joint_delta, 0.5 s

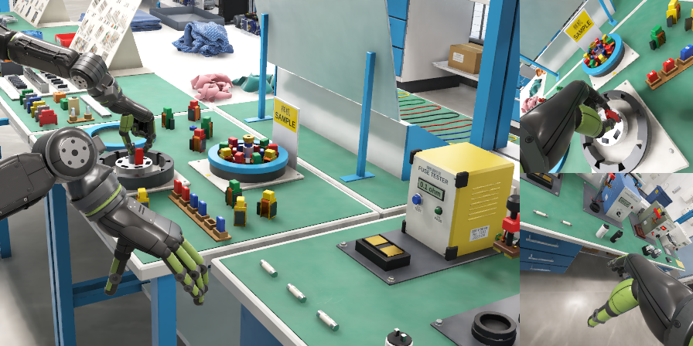R joints 96 97 -80 128 -105 74 -138, 381 -400 193, 1 0 -100, 99 -16 1, 96, tips 15 -12 123, 21 106 124, 4 106 125, -13 107 122, -28 104 102. L joints 59 95 -68 128 54 -60 62, 390 410 88, 0 0 -100, -96 -29 0, 6, tips 15 -32 124, 15 -63 125, 7 -45 63, -10 -43 55, -22 -42 51. Torso joints 379. Base. Camera 335 -1310 733, 18 91 -38, 98 -18 3

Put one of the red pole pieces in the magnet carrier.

L480497479501451522536494t501491497i501510497m500500501r500500500l500500500
